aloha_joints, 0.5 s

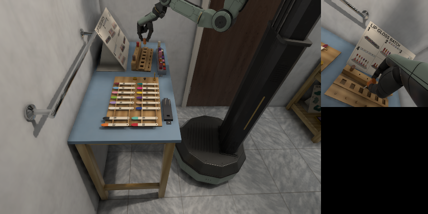R joints 24 9 92 17 -67 -28, 606 -156 933, 1 0 -100, 100 4 1, 5, tips 20 39 148, 22 73 150, 8 54 75, -13 52 67. Torso joints 816. Base. Camera 328 937 1415, 9 -71 -69, -98 -18 6
[0.421, 0.153, 1.607, 0.298, -1.177, -0.497, 0.05, 0.020, 0.039, 0.148, 0.022, 0.073, 0.150, 0.008, 0.054, 0.075, -0.013, 0.052, 0.067, 0.816, 0.000, 0.000, 0.000]

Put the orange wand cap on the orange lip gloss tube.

[0.503, 0.150, 1.610, 0.609, -1.531, -1.194, 0.00, 0.021, 0.051, 0.145, 0.023, 0.061, 0.147, 0.008, 0.055, 0.075, -0.013, 0.052, 0.067, 0.816, 0.000, 0.000, 0.000]
